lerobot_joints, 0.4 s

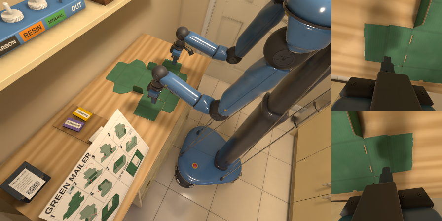R joints -3 7 97 0 -99 -2, 498 -196 74, 9 0 -100, 8 -100 1, 0. L joints -8 5 99 -1 -99 7, 484 162 74, 9 0 -100, -1 -100 0, 0. Torso joints 825. Base. Camera 246 745 889, 15 -55 -82, -92 -38 9
{"right_j1.pos": -2.9, "right_j2.pos": 7.1, "right_j3.pos": 97.1, "right_j4.pos": -0.3, "right_j5.pos": -99.0, "right_j6.pos": -1.6, "right_grip.pos": 0, "left_j1.pos": -8.0, "left_j2.pos": 5.4, "left_j3.pos": 99.2, "left_j4.pos": -1.0, "left_j5.pos": -99.3, "left_j6.pos": 7.2, "left_grip.pos": 0, "t1.pos": 825.1, "forward.pos": 0.0, "left.pos": 0.0, "turn_left.pos": 0.0}

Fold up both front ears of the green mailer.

{"right_j1.pos": -2.6, "right_j2.pos": -1.0, "right_j3.pos": 101.0, "right_j4.pos": -3.2, "right_j5.pos": -98.9, "right_j6.pos": -3.9, "right_grip.pos": 0, "left_j1.pos": -9.2, "left_j2.pos": -2.3, "left_j3.pos": 102.4, "left_j4.pos": -3.4, "left_j5.pos": -99.7, "left_j6.pos": 6.5, "left_grip.pos": 0, "t1.pos": 825.2, "forward.pos": 0.0, "left.pos": 0.0, "turn_left.pos": 0.0}
